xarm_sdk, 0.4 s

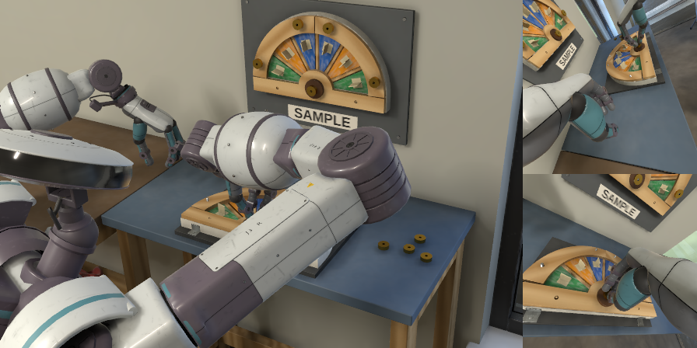R 649 193 925, 3 2 -100, 100 6 3, 0, tips 14 51 150, 33 63 153, 9 76 155. L 601 525 949, 1 1 -100, -74 68 0, 32, tips 22 -32 154, 34 -84 155, 9 -84 155. Camera -110 -924 1755, 51 72 -48, 80 -60 -5
right.set_servo_cartesian([648.6, 192.9, 924.8, 178.5, -0.8, 93.6])
right.set_gripper_position(0)
right.move_thumb(14.2, 50.6, 150.1)
right.move_index(33.4, 63.2, 153.1)
right.move_middle(8.9, 76.3, 154.6)
left.set_servo_cartesian([601.0, 524.8, 948.7, -179.9, 0.5, -132.7])
left.set_gripper_position(229)
left.move_thumb(21.7, -32.0, 153.6)
left.move_index(33.6, -84.4, 154.5)
left.move_middle(9.1, -84.5, 154.8)

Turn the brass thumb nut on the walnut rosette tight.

right.set_servo_cartesian([648.5, 192.8, 924.8, 178.5, -0.9, 93.2])
right.set_gripper_position(99)
right.move_thumb(20.9, 39.4, 153.5)
right.move_index(35.5, 75.7, 154.7)
right.move_middle(8.9, 76.3, 153.7)
left.set_servo_cartesian([600.9, 524.9, 948.7, -179.9, 0.5, -132.7])
left.set_gripper_position(230)
left.move_thumb(21.8, -31.7, 153.7)
left.move_index(33.6, -83.8, 155.2)
